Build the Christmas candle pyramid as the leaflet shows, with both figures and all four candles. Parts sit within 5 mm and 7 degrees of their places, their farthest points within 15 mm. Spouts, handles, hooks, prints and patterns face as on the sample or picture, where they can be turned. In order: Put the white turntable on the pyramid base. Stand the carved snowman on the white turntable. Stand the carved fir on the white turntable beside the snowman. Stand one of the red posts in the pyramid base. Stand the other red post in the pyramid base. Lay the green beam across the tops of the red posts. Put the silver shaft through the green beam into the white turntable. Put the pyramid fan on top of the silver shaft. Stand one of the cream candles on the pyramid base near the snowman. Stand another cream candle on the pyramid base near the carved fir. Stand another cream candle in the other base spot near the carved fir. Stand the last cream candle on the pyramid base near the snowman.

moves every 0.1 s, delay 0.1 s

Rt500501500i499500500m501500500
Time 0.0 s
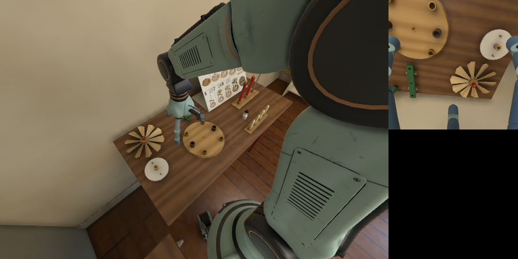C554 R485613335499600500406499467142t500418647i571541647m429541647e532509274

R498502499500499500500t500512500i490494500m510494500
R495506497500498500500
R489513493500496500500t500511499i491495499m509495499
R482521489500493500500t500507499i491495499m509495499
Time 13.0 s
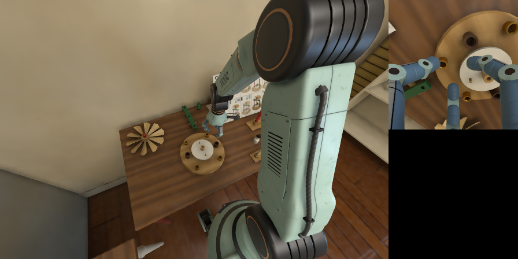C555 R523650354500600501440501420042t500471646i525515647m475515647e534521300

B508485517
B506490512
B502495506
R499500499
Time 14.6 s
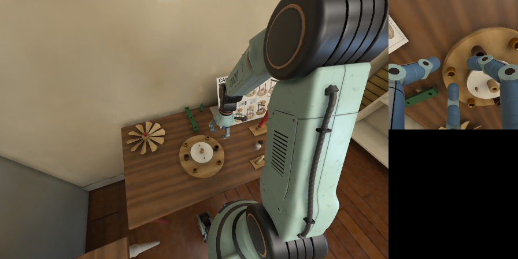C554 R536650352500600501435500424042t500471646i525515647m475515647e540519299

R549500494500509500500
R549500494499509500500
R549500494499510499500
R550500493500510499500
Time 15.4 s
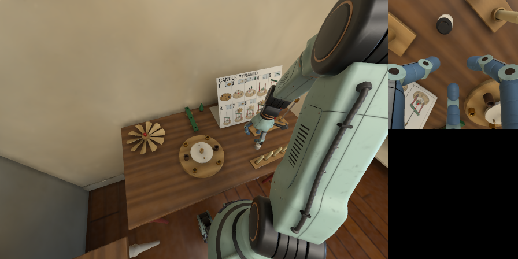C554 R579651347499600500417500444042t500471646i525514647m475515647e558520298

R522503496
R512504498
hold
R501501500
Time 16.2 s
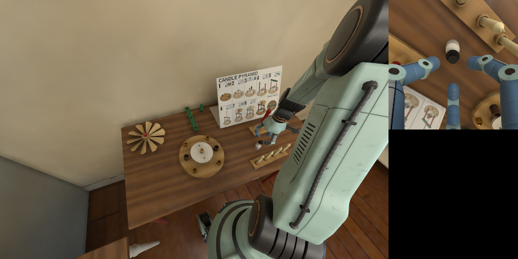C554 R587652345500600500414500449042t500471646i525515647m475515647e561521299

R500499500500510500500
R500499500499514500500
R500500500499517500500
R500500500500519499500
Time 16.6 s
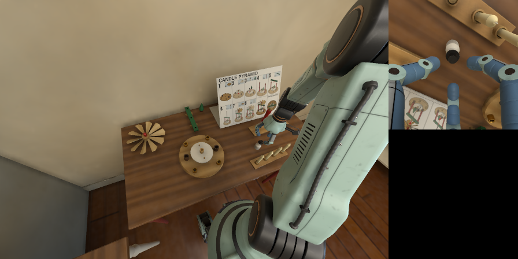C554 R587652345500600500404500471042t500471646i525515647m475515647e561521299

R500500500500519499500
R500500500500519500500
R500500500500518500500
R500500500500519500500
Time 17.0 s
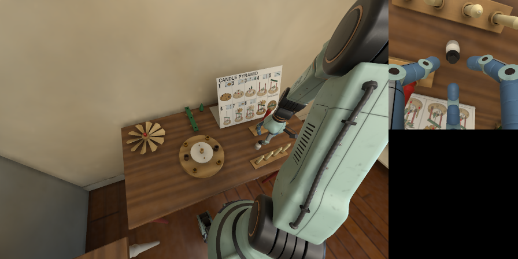C554 R587652345500600500400500496042t500471646i525515647m475515647e561521299

R500501500500519500500
R500501500500519500500
R500500500500519500500
R500500500500519500500
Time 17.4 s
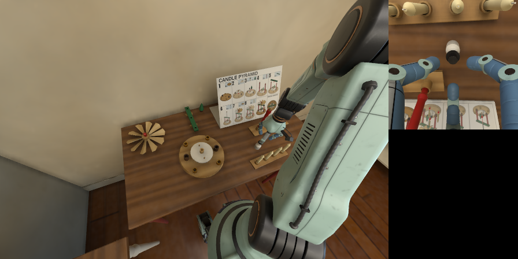C554 R587652345500600500403500525042t500471646i525515647m475515647e561521299

R501500500499519500500
R501501500499519500500
R500501500500518500500
R500500500500518500500
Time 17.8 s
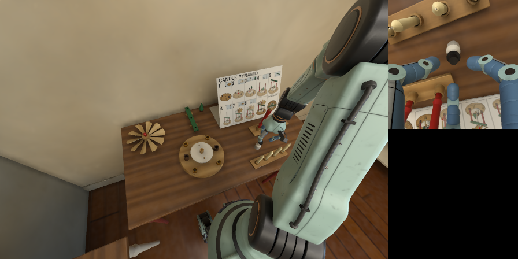C554 R588653345499600499414500551042t500471646i525515647m475515647e561521300

R500500500500519500500
R500500500500519500500
R500500500500518500500
R500500500500519500500
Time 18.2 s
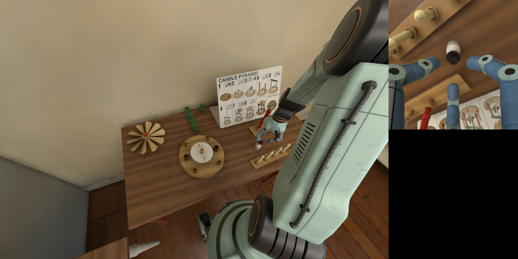C554 R588653345499600500432500574042t500471646i525515647m475515647e561521300

R500501500500519500500
R500501500500518500500
R500500500500519500500
R500500500500519500500
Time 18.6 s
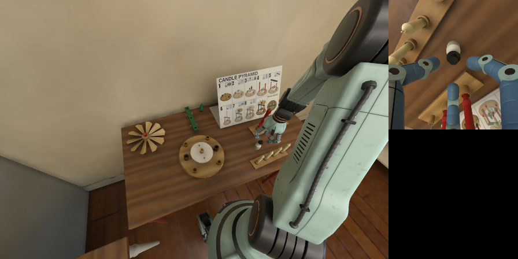C554 R588653345499600500457500590042t500471646i525515647m475515647e562521300

R500500500500519500500
R500501500500519500500
R500500500500519500500
R500500500499519500500
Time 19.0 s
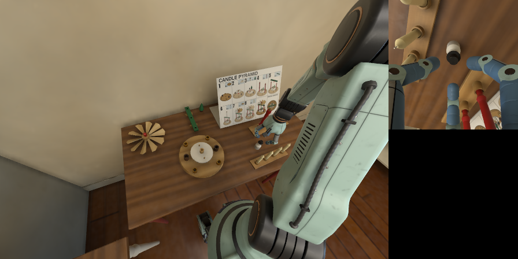C554 R588653345499600500488500599042t500471646i525515647m475515647e562521300

R500500500499519500500
R500501500500518500500
R500501500500518500500
R501500500500519500500
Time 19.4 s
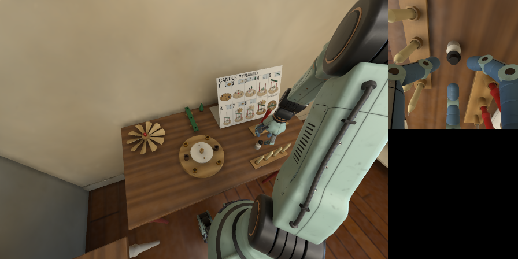C554 R588653345499600500513500599042t500471646i525515647m475515647e562521300

R501500500500519500500
R500500500500519500500
R500501500500518499500
R500501500500518499500
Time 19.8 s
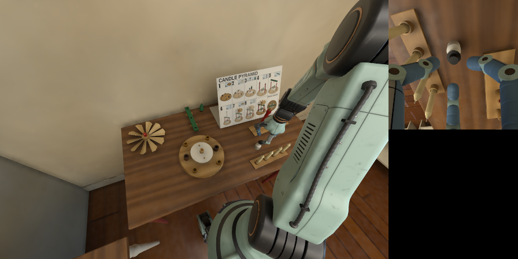C554 R588653345499600500541500591042t500471646i525515647m475515647e562521300

R500500500500519500500
R500500500500519500500
R500500500500519500500
R499500500500518500500
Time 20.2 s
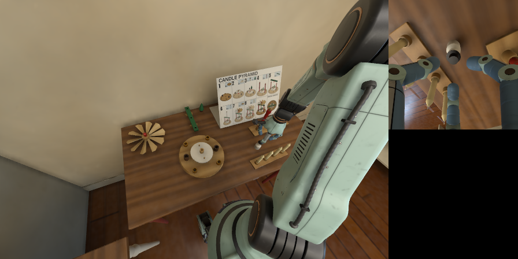C554 R588653345499600501565500576042t500471646i525515647m475515647e562521300

R500500500500519500500
R500501500500519500500
R500501500500519500500
R500500500500519500500
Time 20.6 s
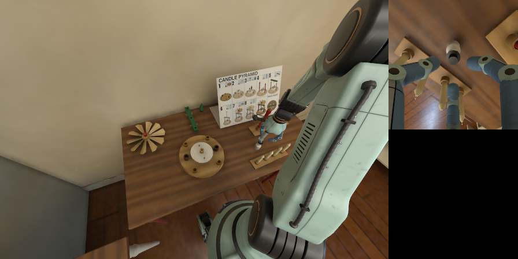C554 R588654345499600501585500553042t500471646i525515647m475515647e562521300

R500500500500518500500
R500501500500518500500
R500501500500519500500
R500500500500519500500
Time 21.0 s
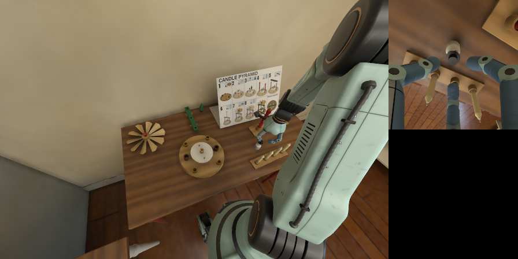C554 R588654345499600501596501527042t500471646i525515647m475515647e562522300

R500500500499519500500
R500500500499518500500
R499500500500518499500
R499500500500519499500
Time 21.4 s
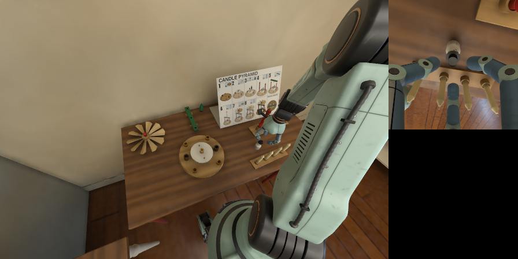C554 R588654345500600501600500499042t500471646i525515647m475515647e562522300

R500500500500519500500
R501501500500519500500
R500501500500519500500
R499500500500518500500
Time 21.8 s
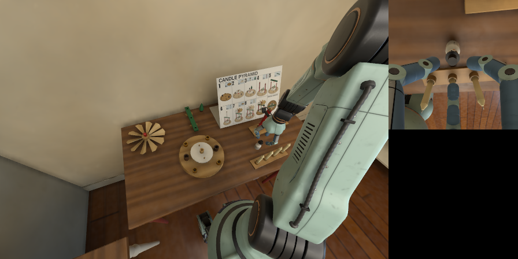C554 R588654345500600501595501470042t500471646i525515647m475515647e562522300

R500500500500515500500
R500501500500513500500
R500501500500510500500
R500500500500506500500
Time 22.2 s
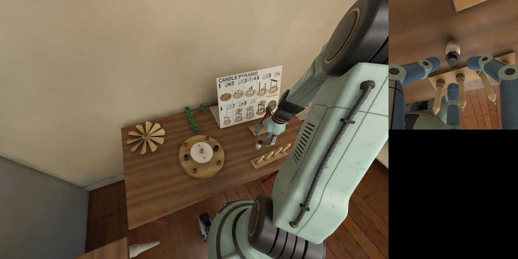C554 R588654345500600501587501451042t500471646i525515647m475515647e562522300

hold
hold
R500505501
R500511502499500499500
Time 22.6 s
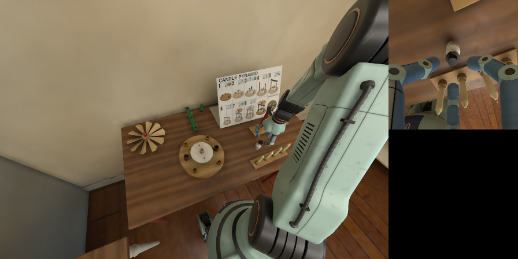C554 R588655346500600501586501449042t500471646i525515647m475515647e562522301

R500519502
R500525501
R500525500
R500521500
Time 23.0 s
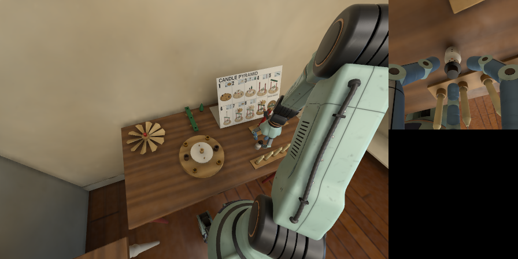C554 R588665346501600500586499449042t500471646i525515647m475515647e564528308

R499515500
R499509500
R500504500
hold
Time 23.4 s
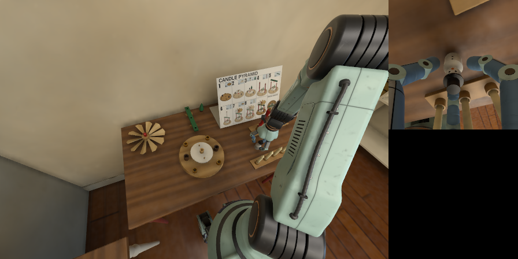C554 R588669346501600500586499449042t500471646i525515647m475515647e566531310

R500500500
hold
Rt500505500i496498500m504498500
R500500499
R500501499t500505500i496498500m504498500
Rt500505500i496498500m504497500
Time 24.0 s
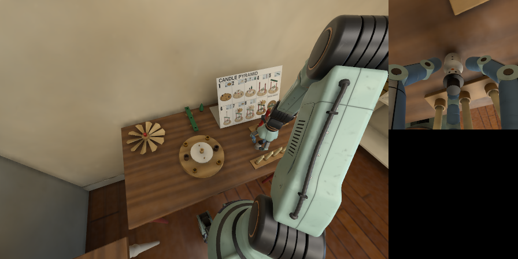C554 R588669346501600500586499449035t500475646i522513647m478513647e566531311

Rt500505500i496498500m504497500
Rt500505500i496497500m504497500
Rt500505500i496497500m504498500
Rt500505500i496497500m505498500
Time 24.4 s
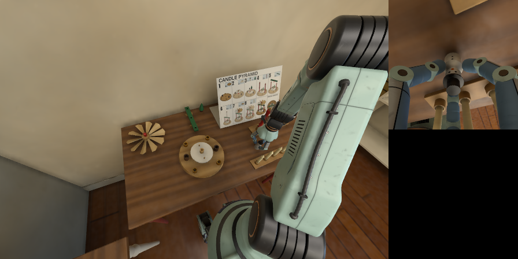C554 R588670346501600500586499449024t500481646i518510647m482510647e566531311

Rt500505500i496498500m505498500
Rt500505500i495498500m505497500
Rt500501499i498499499m502499499
Rt500504497i493496496m507496496
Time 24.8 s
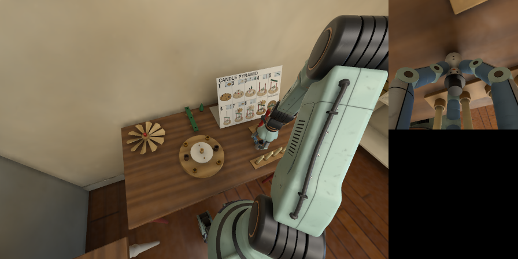C554 R588670346501600500586499449016t500486647i515509647m486509648e566531311

Rt500508495i488493492m512493492
Rt500511494i485492491m515491491
Ri486492492m514492492
hold
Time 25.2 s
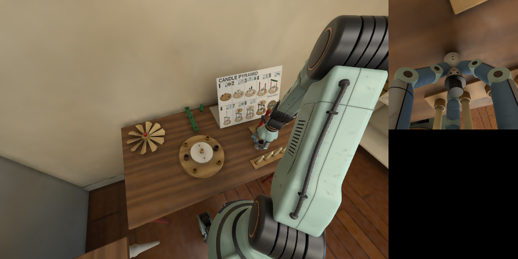C554 R588670346501600500586499449014t500487645i514507646m486507646e566531311

R500499500t500509496
R500497500
R500493500
R501486500
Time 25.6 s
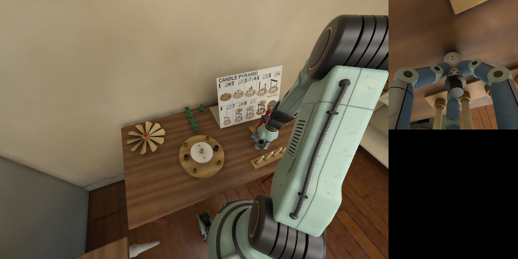C554 R588669346501600500586499449014t500487645i514507646m486507646e565530310

R500481499
R500483499
R500489500
R500495501
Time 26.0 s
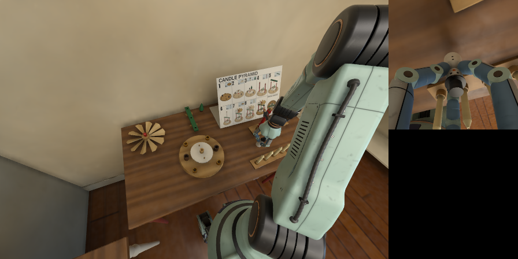C554 R588661346501600500586500449014t500487645i514507646m486507646e563525305

hold
R500500500
hold
R500500500500499500500
R498499499500497500500
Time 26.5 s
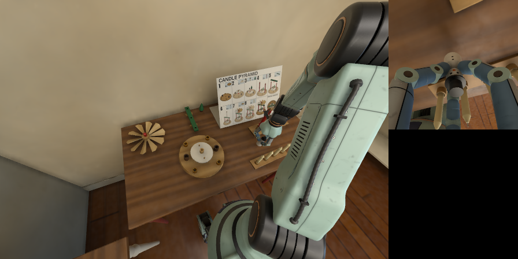C554 R588661346501600500586500449014t500487645i514507646m486507646e563525305

R495498498500495500500
R490496498500491501500
R486495498500486501500m515493492
R484495497500483500500
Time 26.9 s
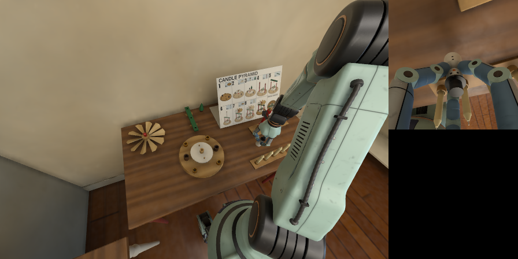C554 R584660345500600500591500459014t500487645i514507646m486507646e561524304

R484496496500482500500
R484496496500482501500
R484496497500482501500
R484496497500481501500
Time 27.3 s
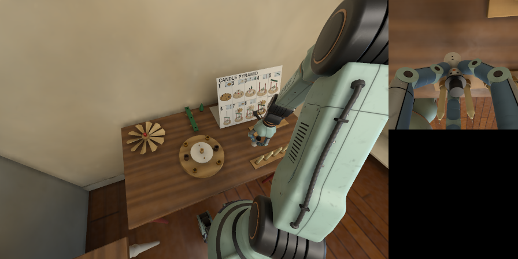C554 R577658343500600500599500486014t500487645i514507646m487508646e557521301

R485496498501481501500
R486496498501482501500i485494492
R486496498500482501500
R485496498500482501500
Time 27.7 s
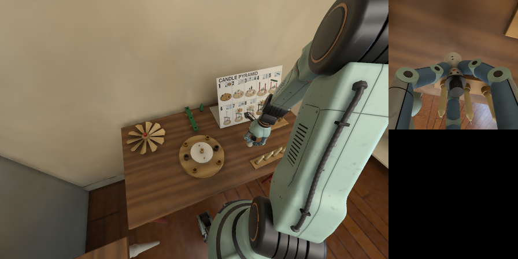C554 R570656342499600501598501518014t500487645i514508646m487508646e554520299

R485496498500482501500
R486496499500482500500
R487496500501482500500
R487496499501482501500
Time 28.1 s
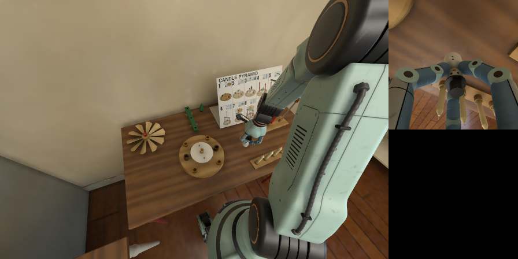C554 R564654342499600501591501541014t500487645i514508646m487508646e551518297

R486496499500481501500
R487496499500482500500
R487497498501482500500
R487497497501482501500
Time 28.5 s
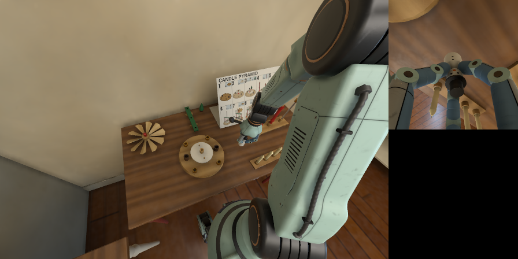C554 R558653341498600501576501565014t500487645i514508646m487508646e548517295

R487497497500481501500
R487497497500481501500
R487498497501482501500
R487498496501482500500
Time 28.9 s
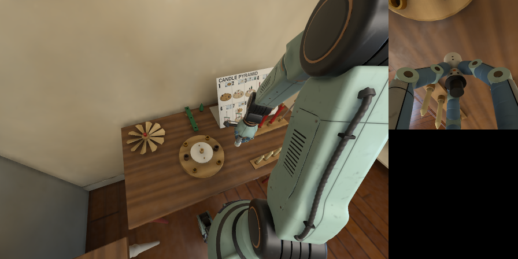C554 R552651340497600501552501586014t500487645i514508646m487508646e546516293

R487498496501482500500
R487498496501482501500
R488498496501482501500
R488498495501482500500
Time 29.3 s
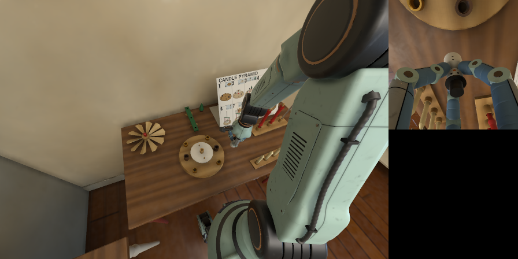C554 R547651338496600502529499596014t500487645i514508646m487508646e544514291

R487498495501482500500
R487498495500482500500
R487498495500482500500
R487498495501482501500
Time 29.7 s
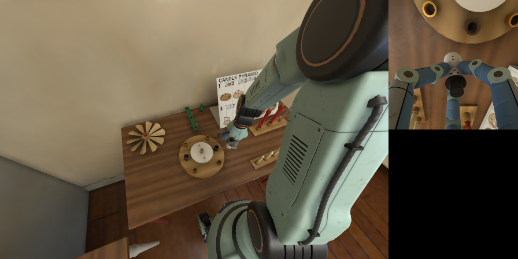C554 R540650336496600502498498600014t500487645i514508646m487508646e542513288

R488498495501482501500
R488498495501482500500
R487499494501481500500
R487499494501482500500
